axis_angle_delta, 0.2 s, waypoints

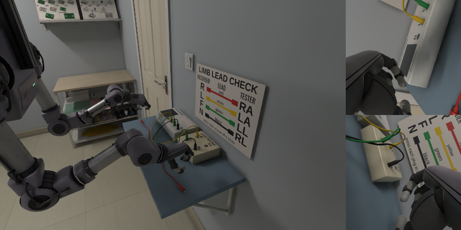R 544 -262 941, 50 -28 -82, 77 58 27, 12, tips 15 27 108, 23 66 110, 5 44 74, -11 40 66, -27 38 59. L 538 304 946, 38 40 -84, -88 43 -19, 11, tips 15 -28 108, 23 -65 109, 5 -44 74, -11 -40 66, -27 -38 59. Base. Camera 289 -731 1435, 35 82 -46, 91 -41 -3

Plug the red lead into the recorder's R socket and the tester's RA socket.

right position: -1.6 -1.6 -3.0; rotation: -0.83 -0.37 0.42 11.9; gripper: 1.2; thumb: 0.1 0.0 0.0; index: 0.0 0.0 0.0; middle: 0.0 0.0 -0.1; ring: 0.0 0.1 0.0; little: 0.0 0.0 0.0
left position: -1.1 1.2 -3.2; rotation: 0.89 -0.43 -0.14 10.5; gripper: 1.2; thumb: 0.0 0.0 0.0; index: 0.0 0.0 0.0; middle: 0.0 0.0 0.0; ring: 0.0 0.0 -0.1; little: 0.0 0.0 0.0
base: 0.0 0.0 0.0
